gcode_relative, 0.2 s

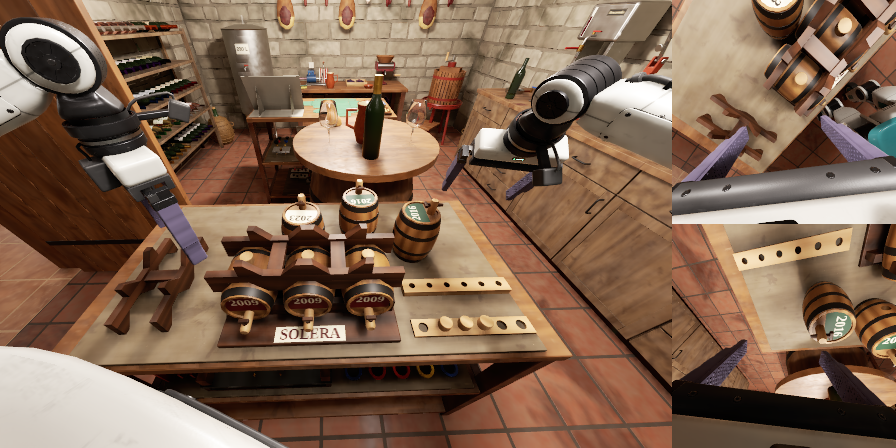R 678 -131 265, 49 4 -87, -7 100 0, 128. L 320 391 269, 0 0 -100, -34 -94 0, 128. Base. Head 20 42. Camera 149 29 555, 70 25 -67, 34 -94 0

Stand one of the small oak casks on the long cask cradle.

T1 G91 G1 X-0.1 Y1.0 Z-0.2
T2 G91 G1 X-0.6 Y0.0 Z-0.1 A0.0 B0.0 C0.3 S128.0
M100 (base) -15.3 -0.5 6.1
